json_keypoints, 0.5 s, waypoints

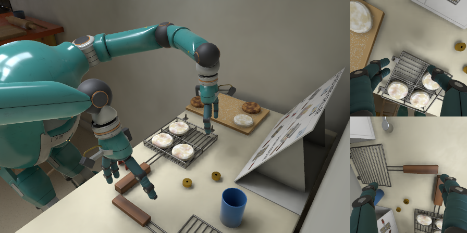R 551 -193 114, 27 -2 -96, -93 24 -27, 126, tips 0 -75 146, 12 74 147, -12 74 147. L 636 171 91, 11 2 -99, 16 -99 0, 80, tips 0 49 146, 12 -48 147, -12 -48 147. Base. Camera 832 -554 608, -34 76 -56, 91 41 0
{"right": {"points": [518.2, -190.9, 229.6, 619.2, -210.6, 133.9, 483.1, -174.8, 94.5], "thumb": [0.0, -74.9, 145.6], "index": [11.5, 73.7, 146.7], "middle": [-11.5, 73.7, 146.7]}, "left": {"points": [622.3, 169.3, 209.7, 643.8, 121.9, 90.6, 628.3, 220.5, 90.5], "thumb": [0.0, 49.1, 145.7], "index": [11.5, -47.7, 147.0], "middle": [-11.5, -47.8, 146.5]}, "base": [0.0, 0.0, 0.000]}

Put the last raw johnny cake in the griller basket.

{"right": {"points": [518.2, -190.8, 229.6, 619.2, -210.5, 134.0, 483.1, -174.8, 94.5], "index": [11.5, 73.6, 146.8], "middle": [-11.5, 73.6, 146.8]}, "left": {"points": [682.1, 281.3, 191.8, 742.0, 263.8, 77.8, 676.4, 339.2, 75.6], "thumb": [0.0, 49.6, 145.6], "index": [11.5, -48.2, 146.9], "middle": [-11.5, -48.1, 146.8]}, "base": [0.1, 0.0, 0.000]}
